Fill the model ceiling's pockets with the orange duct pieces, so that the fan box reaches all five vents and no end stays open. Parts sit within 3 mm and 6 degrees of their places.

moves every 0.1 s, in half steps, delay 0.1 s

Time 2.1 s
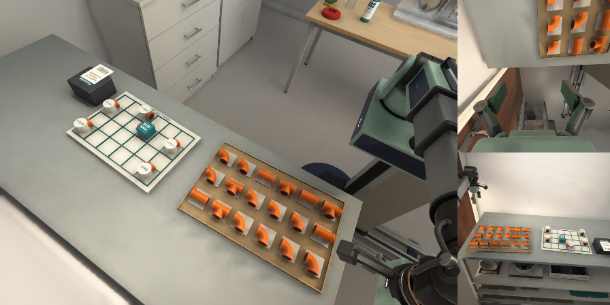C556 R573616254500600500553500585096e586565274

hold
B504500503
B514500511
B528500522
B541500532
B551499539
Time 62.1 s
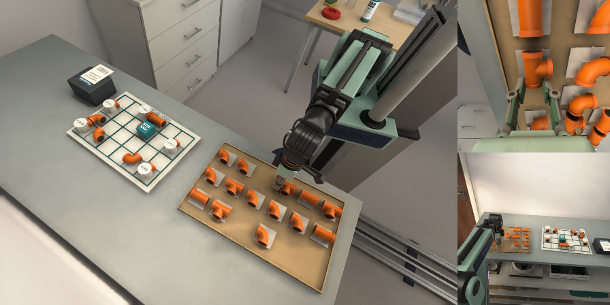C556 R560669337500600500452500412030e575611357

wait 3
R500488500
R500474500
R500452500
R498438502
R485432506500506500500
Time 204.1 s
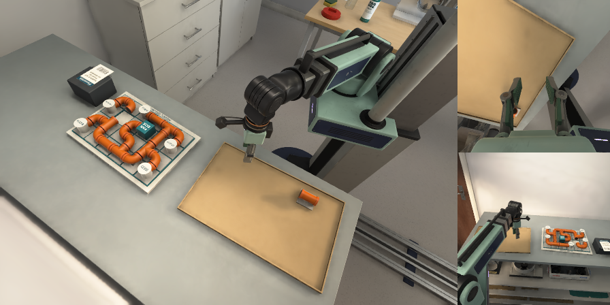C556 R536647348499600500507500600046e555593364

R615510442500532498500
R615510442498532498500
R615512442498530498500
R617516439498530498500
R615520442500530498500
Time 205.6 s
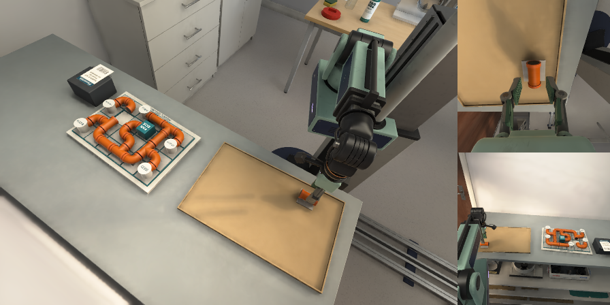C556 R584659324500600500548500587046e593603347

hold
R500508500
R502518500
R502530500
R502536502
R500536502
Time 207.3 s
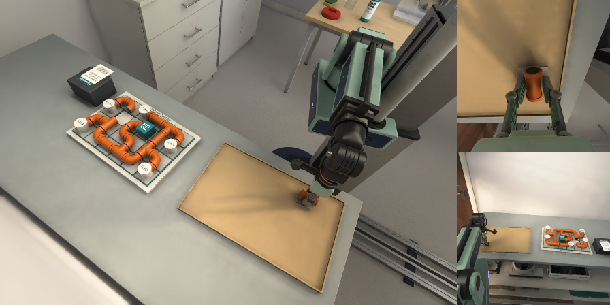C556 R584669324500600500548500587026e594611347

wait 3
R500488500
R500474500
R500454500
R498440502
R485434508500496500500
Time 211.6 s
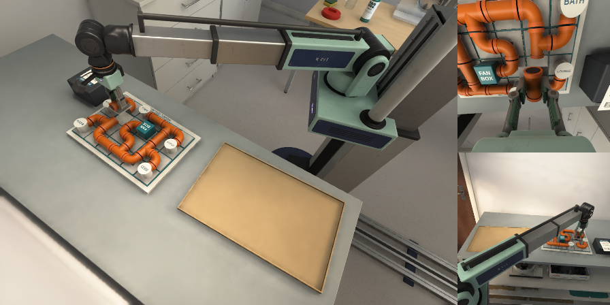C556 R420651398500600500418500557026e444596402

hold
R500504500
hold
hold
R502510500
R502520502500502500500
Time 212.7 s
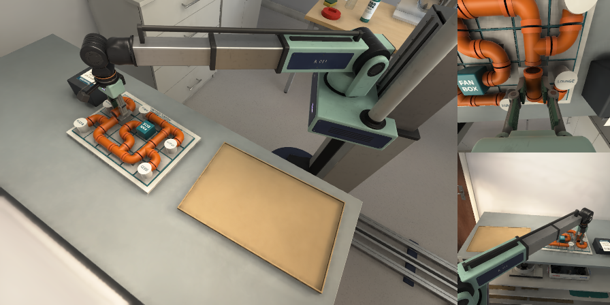C556 R419662399500600500418500557026e443606403

R500524500
R500516500
R500510500
R500506500
hold
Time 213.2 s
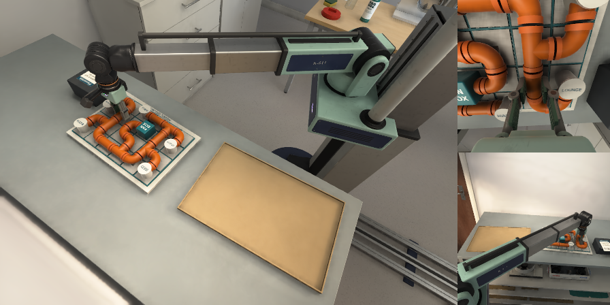C556 R419667399500600500418500557026e443610403

hold
R500502500500500500510
R500502500500500500509
hold
hold
hold
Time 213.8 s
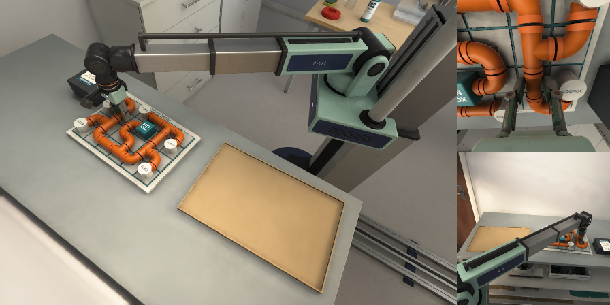C556 R419667399500600500418500557035e443610403

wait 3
R500488500
R500474500
R500452500
R500432500
R502408500
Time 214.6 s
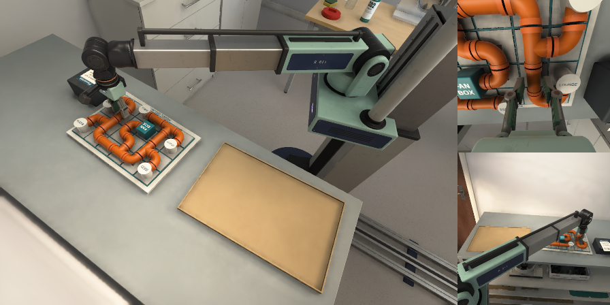C556 R419660399500600500418500557035e443603403

R502390502500500500540
R506380503500500500540
R509376505498500500540
R515374506498500500540
R519376509498500500522
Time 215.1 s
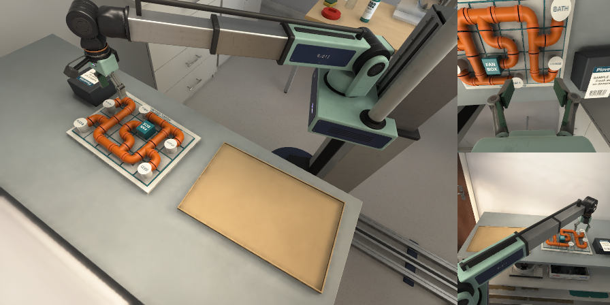C556 R420633400499600499418500557090e445580404

R530380514496498503500
R541386520494498503500
R561400530493498505500
R576414538493498505500
R593434544491498507500
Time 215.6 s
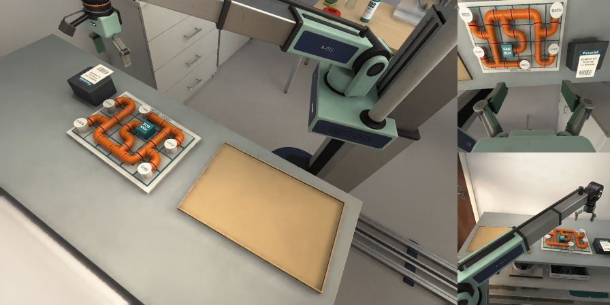C556 R431608405496600495417500556096e457558411

R600446549489496508500
R597454545489496506500
R584454541491496505500
R563456530492498503500
R543460522494500503500
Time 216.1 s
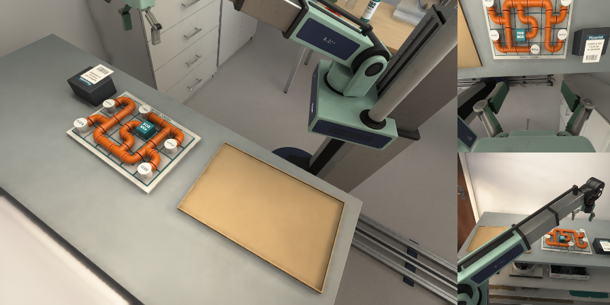C556 R450597414492599488415500553096e476551422

R526468513
R515480506498500500500
R506490503
R502496502
hold
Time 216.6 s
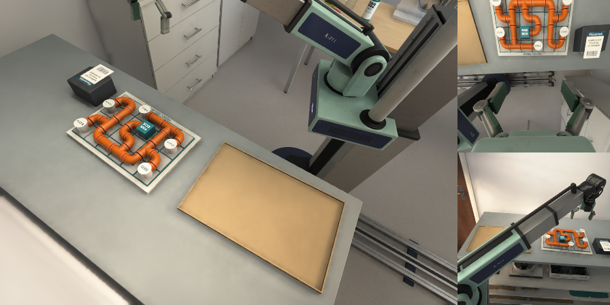C556 R455592416491598485416500554096e483546426

hold
hold
hold
hold
hold
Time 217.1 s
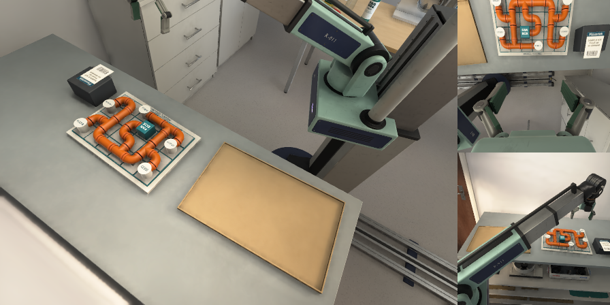C556 R455592416491598485416500553096e483545426

hold
hold
hold
hold
hold
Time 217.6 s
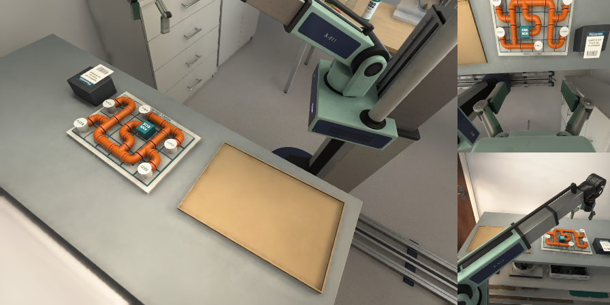C556 R455592416491598485416500553096e483545426

done
